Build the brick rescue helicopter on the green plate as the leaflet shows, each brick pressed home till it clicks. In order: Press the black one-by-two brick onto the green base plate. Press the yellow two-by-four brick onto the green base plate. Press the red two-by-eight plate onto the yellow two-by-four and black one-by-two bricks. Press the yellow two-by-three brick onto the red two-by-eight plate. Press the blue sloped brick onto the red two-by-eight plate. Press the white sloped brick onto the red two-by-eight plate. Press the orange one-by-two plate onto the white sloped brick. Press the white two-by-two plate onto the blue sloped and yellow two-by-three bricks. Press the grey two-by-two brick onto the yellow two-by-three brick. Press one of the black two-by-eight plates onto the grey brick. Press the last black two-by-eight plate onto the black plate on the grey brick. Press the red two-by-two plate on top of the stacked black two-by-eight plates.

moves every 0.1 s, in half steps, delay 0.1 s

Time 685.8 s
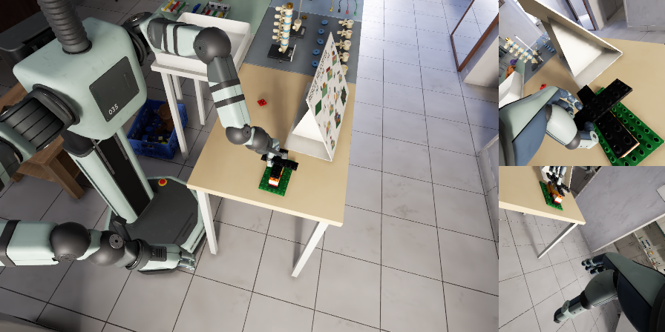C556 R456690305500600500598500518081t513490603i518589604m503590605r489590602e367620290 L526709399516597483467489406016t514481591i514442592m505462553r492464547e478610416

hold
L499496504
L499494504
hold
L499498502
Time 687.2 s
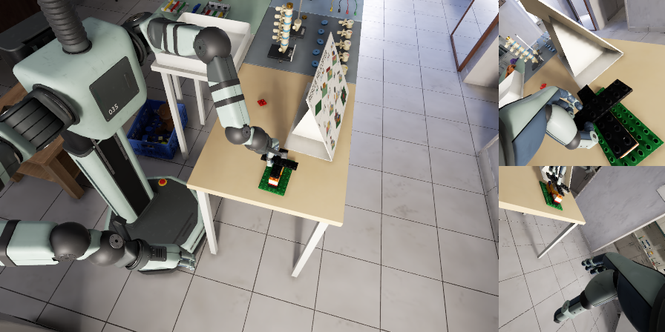C556 R456690305500600500598500518081t513490603i518589604m503590605r489590602e367620290 L525708399518597483468489406016t514481591i514442592m505462553r492464547e478610415

hold
hold
L499500504
hold
hold
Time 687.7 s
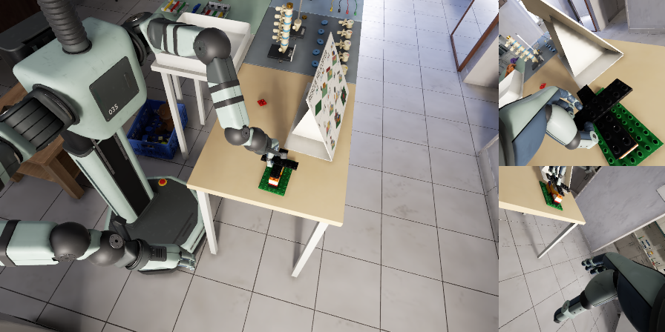C556 R456690305500600500598500518081t513490603i518589604m503590605r489590602e367620290 L526709399518597483468489406016t514481591i514442592m505462553r492464547e478610415

Lt500495498i501506498
Lt500498499i500502499
Lt500501500i500499500
hold
Lt500502500i500499500
Lt500502500i500499500
Lt500504500i500497500
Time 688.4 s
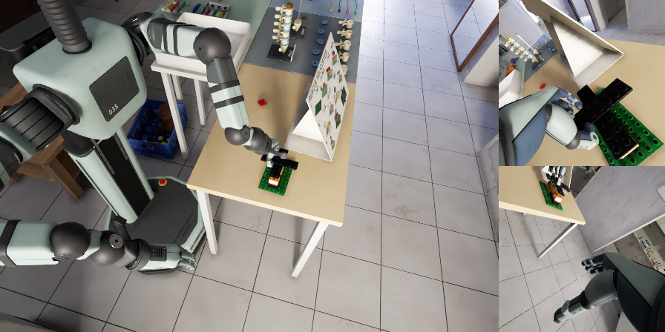C556 R456690305500600500598500518081t513490603i518589604m503590605r489590602e367620290 L526709399518597483468489406019t513483591i514441592m505462553r492464547e478610415

Lt499505500i499494500m500501503r500501502
Lt500503500m500501506r500502505
Lm500501506r500502506
Lt500500499m500500505r500501505
Lm500500504r500500504
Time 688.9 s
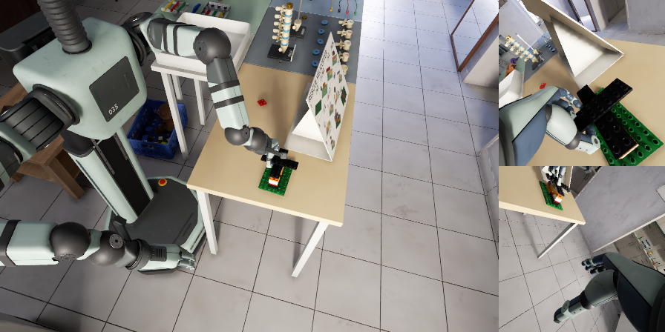C556 R456690305500600500598500518081t513490603i518589604m503590605r489590602e367620290 L526709399518597483468489406025t513487591i513435592m505463559r492466553e478610415

hold
hold
hold
L499494502
L499488502t500499500i500502499
L497486503t501496500i501506499
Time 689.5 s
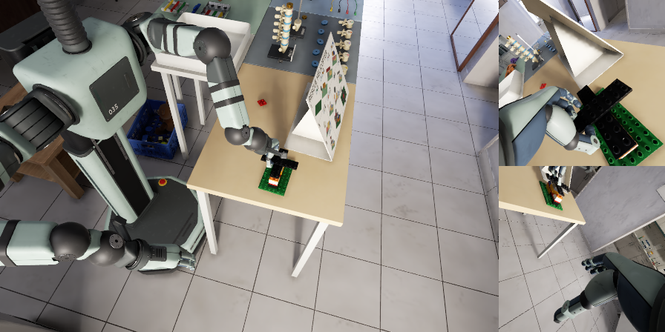C556 R456690305500600500598500518081t513490603i518589604m503590605r489590602e367620290 L526708399518597483468489406025t513487590i513435592m505463562r492466555e478610416

L499486504502500501500t501492500i501509500
L508492501506500506500t501490500i501511500
L516496497512500513500t501491500i501505500
L517498493516500516500t501494500i501505500
L517498493514500515500i500501500
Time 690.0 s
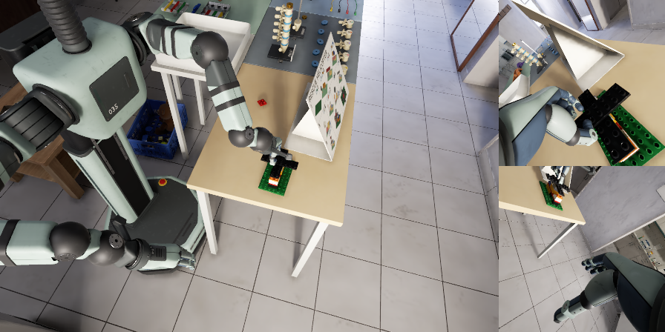C556 R456690305500600500598500518081t513490603i518589604m503590605r489590602e367620290 L528706399510599491469495405009t514476590i515446591m505463562r492466555e475614411

L517498495514498515500t499504499i500504499
L515500495514500514500t500504500i500501500
L506506494508502507500t500501500i500501500
L501510498501500503500t501497501
L499512504t500496500
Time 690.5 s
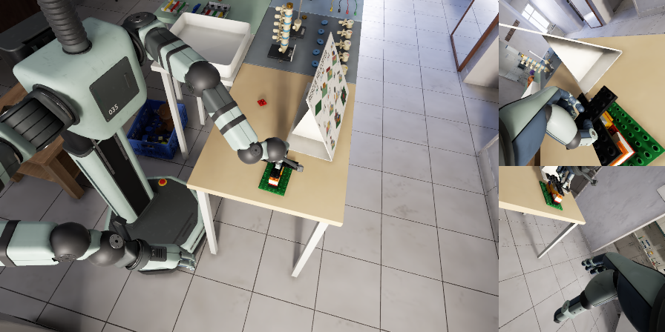C556 R456690305500600500598500518081t513490603i518589604m503590605r489590602e367620290 L531707397500600500469501405008t515477590i515448591m505464562r492466555e471628404

L498516506t500499500i500502500
L497518503t500497498i501505499m500500499r500500499
L497520503i500504500m500500498r500500498
L497524503
L496526505m500500498r500500498
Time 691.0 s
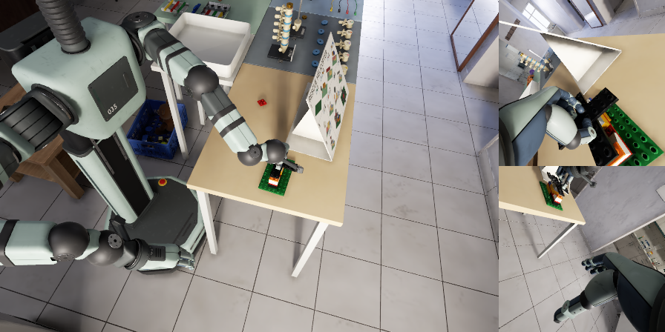C556 R455690305501600500598499518081t513490603i518589604m503590605r489590602e367619290 L532709397502600500469501405005t514475590i516452588m505464560r492466554e471631404

L495530507i500500502m500500498r500500498
L495532507
hold
L497530508
hold
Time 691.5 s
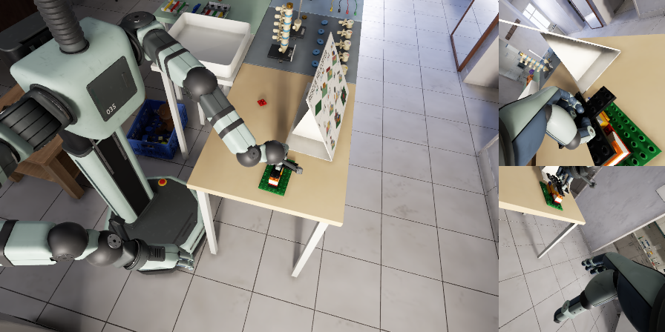C556 R455690305501600500598499518081t513490603i518589604m503590605r489590602e368619290 L531709397503600500469501405003t514474589i516452586m505464558r492466552e471632404

hold
L497534509
L497538509
L497540509
L497540509
hold
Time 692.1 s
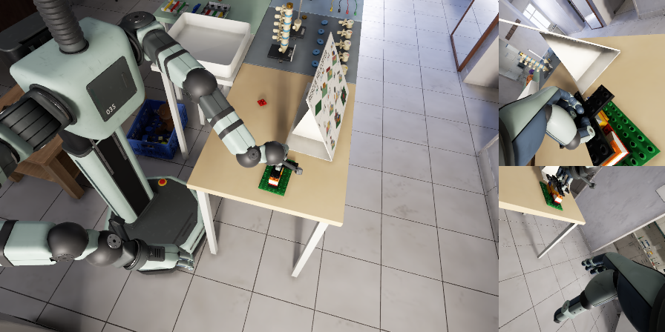C556 R455690305501600500598499518081t513490603i518589604m503590605r489590602e368619290 L532710397503600500469501405002t513473588i517454585m505464558r492466552e471633404

Lt501498501i499499505m500500499r500499499
hold
Lt501497500i499500504m500500498r500499498
L496538511t502496500i500501504
L496518511
L496498511t502495499i500501503m500500499r500500499
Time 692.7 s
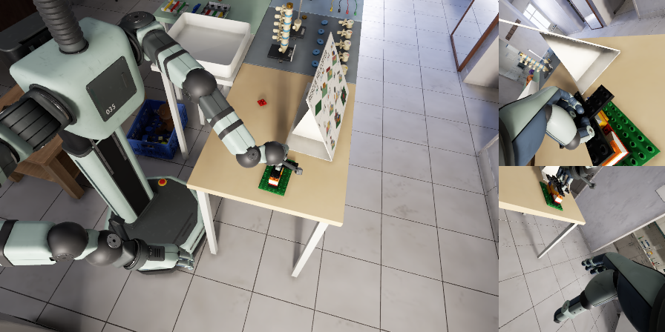C556 R455690305501600500598499518081t513490603i518589604m503590605r489590602e368619290 L531710397502600500469501405001t514473589i517455586m505464556r492465550e471632404

L497488509t501497499i499498503m500500501r500501500
L497482508t500501501i498493504m500500504r500501504
L494474506t500506502i498490503m500500505r500502506
L493468513500502500500t500503502i499495502m500500504r500500505
L493472538500508500500t500504501i499495501r500500503
